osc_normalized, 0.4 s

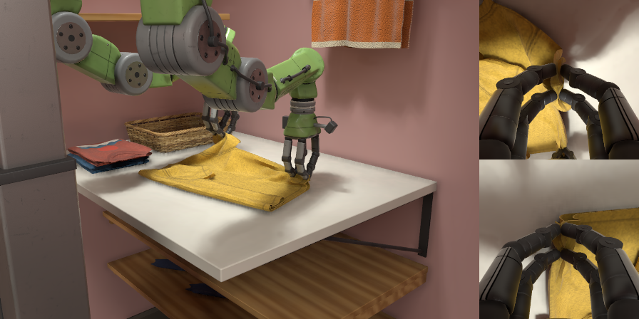R 535 -65 839, 0 0 -100, -99 -15 0, 0, tips 18 -4 148, 18 9 146, -18 8 147, -18 -6 148. L 527 222 899, 0 0 -100, 100 -5 0, 0, tips 18 7 147, 18 -9 147, -18 -9 147, -18 7 147. Base. Camera -351 -797 1193, 66 70 -27, 73 -68 -1

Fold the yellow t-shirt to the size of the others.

[-0.055, -0.008, 0.021, 0.000, 0.000, 0.000, 1.00, 0.000, 0.000, 0.000, 0.000, 0.000, 0.000, 0.000, 0.000, 0.000, 0.000, 0.000, 0.000, -0.186, -0.025, 0.068, -0.003, 0.009, 0.177, 1.00, 0.000, 0.000, 0.000, 0.000, 0.000, 0.000, 0.000, 0.000, 0.000, 0.000, 0.000, 0.000, 0.000, 0.000, 0.000]
